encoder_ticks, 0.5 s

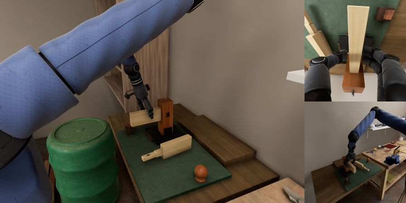R joints 118 7 -117 109 -69 4 120, 722 62 157, 27 -12 -95, 37 93 -1, 44, tips 0 -34 176, 15 32 178, -15 32 178. Torso joints 719. Base. Camera 104 -658 606, 62 69 -38, 74 -68 -2
3391,2132,714,3292,1264,2095,3414,44,0,-34,176,15,32,178,-15,32,178,719,0,0,2048

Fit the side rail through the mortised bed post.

3407,2136,730,3303,1254,2110,3416,58,0,-41,176,15,39,178,-15,39,178,719,0,0,2048
